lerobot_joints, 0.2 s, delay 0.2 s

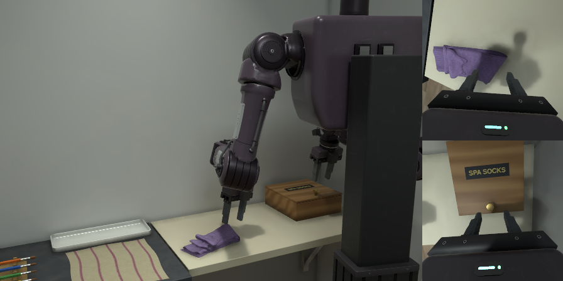R joints -8 3 -15 110 -10 -88 11, 440 -116 156, 23 6 -97, 25 -97 0, 50. L joints -12 16 -2 101 -79 -85 118, 329 250 65, 1 17 -99, 56 -82 -13, 64. Torso joints 901. Base. Camera -960 555 601, 96 -17 -20, -18 -98 -1
{"right_j1.pos": -7.6, "right_j2.pos": 2.6, "right_j3.pos": -14.7, "right_j4.pos": 110.4, "right_j5.pos": -10.2, "right_j6.pos": -88.3, "right_j7.pos": 10.5, "right_grip.pos": 45, "left_j1.pos": -11.6, "left_j2.pos": 15.5, "left_j3.pos": -1.8, "left_j4.pos": 101.4, "left_j5.pos": -78.8, "left_j6.pos": -84.9, "left_j7.pos": 117.8, "left_grip.pos": 58, "t1.pos": 901.3, "forward.pos": 0.0, "left.pos": 0.0, "turn_left.pos": 0.0}

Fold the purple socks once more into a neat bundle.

{"right_j1.pos": -7.7, "right_j2.pos": 2.5, "right_j3.pos": -14.7, "right_j4.pos": 110.6, "right_j5.pos": -10.3, "right_j6.pos": -88.4, "right_j7.pos": 10.5, "right_grip.pos": 45, "left_j1.pos": -9.6, "left_j2.pos": 20.5, "left_j3.pos": -9.3, "left_j4.pos": 94.5, "left_j5.pos": -64.2, "left_j6.pos": -77.9, "left_j7.pos": 108.9, "left_grip.pos": 58, "t1.pos": 900.8, "forward.pos": 0.0, "left.pos": 0.1, "turn_left.pos": 0.0}
